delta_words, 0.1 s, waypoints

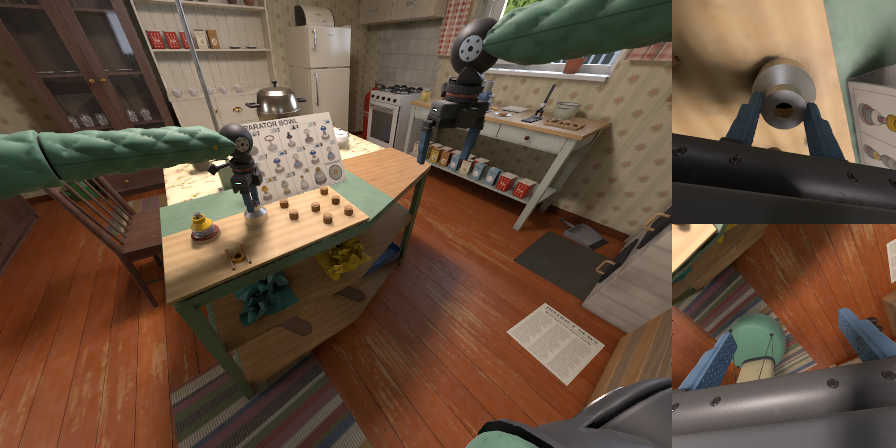R 264 209 535, 0 100 0, 97 0 23, 110. L -275 409 627, 0 100 0, 2 0 100, 45. Camera 1263, 0 62 79, 100 0 0

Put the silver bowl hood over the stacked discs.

R right 0 tipaway 0 L left 10 up 73 near 7 tipaway 0 close 10
